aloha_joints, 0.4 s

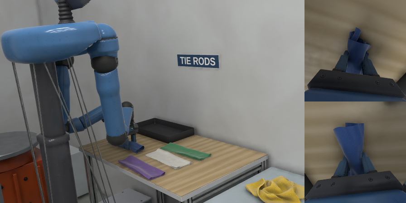R joints -47 4 103 0 -107 -47, 339 61 876, 0 0 -100, -100 -7 0, 40. L joints -7 -16 123 0 -107 -79, 330 185 876, 0 0 -100, 100 8 0, 42. Torso joints 736. Base. Camera -689 -1557 1544, 59 78 -22, 78 -61 -9
[-0.116, -0.274, 2.143, 0.005, -1.868, -1.375, 0.44, -0.817, 0.078, 1.790, 0.003, -1.871, -0.827, 0.42, 0.736, 0.000, 0.000, 0.000]

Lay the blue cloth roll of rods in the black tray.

[-0.118, -0.271, 2.139, 0.001, -1.868, -1.377, 0.37, -0.817, 0.081, 1.787, 0.000, -1.871, -0.828, 0.36, 0.736, 0.000, 0.000, 0.000]
